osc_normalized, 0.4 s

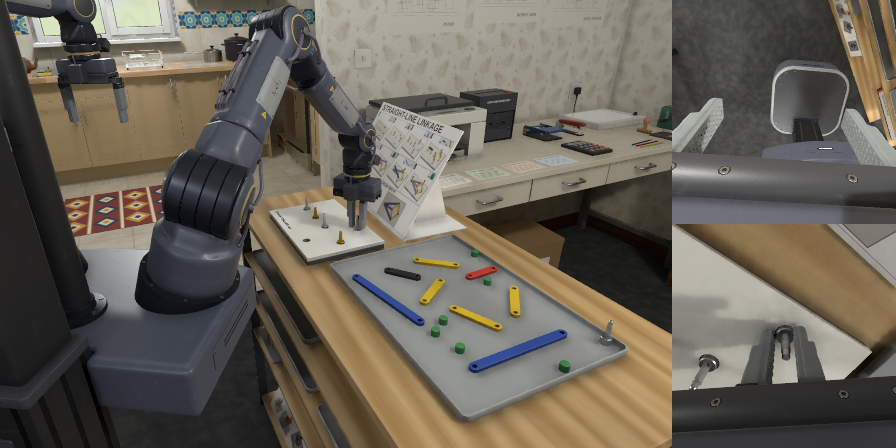R 509 -377 41, -1 0 -100, -34 -94 0, 18. L 402 192 326, 0 0 -100, 0 -100 0, 110. Base. Camera -544 -484 536, 89 14 -42, 14 -99 -2

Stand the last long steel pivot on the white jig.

[-0.001, -0.005, 0.188, 0.000, 0.000, 0.000, 0.68, 0.000, 0.000, 0.000, 0.000, 0.000, 0.000, -1.00, 0.000, 0.000, 0.000]
